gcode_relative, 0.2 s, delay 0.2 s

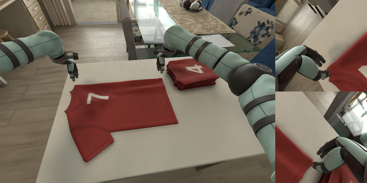R 674 -214 74, -34 -1 -94, 94 2 -34, 22, tips 13 22 104, 17 56 105, 3 56 105. L 665 221 72, -35 -1 -94, -94 -2 35, 22, tips 13 -22 105, 18 -56 105, 3 -56 105. Base. Head -8 38. Camera 191 -12 505, 63 -11 -77, -14 -99 3

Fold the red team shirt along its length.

T1 G91 G1 X-10.7 Y0.3 Z-0.3 A0.1 B-0.9 C-0.2 S44.5
T1 M100 (thumb) -0.1 -9.0 0.0
T1 M100 (index) 0.0 8.5 0.0
T1 M100 (middle) 0.0 8.5 0.0
T2 G91 G1 X-9.6 Y0.1 Z0.3 A0.1 B-1.1 C0.0 S42.6
T2 M100 (thumb) -0.1 8.8 0.0
T2 M100 (index) 0.0 -8.5 0.0
T2 M100 (middle) 0.0 -8.5 0.0
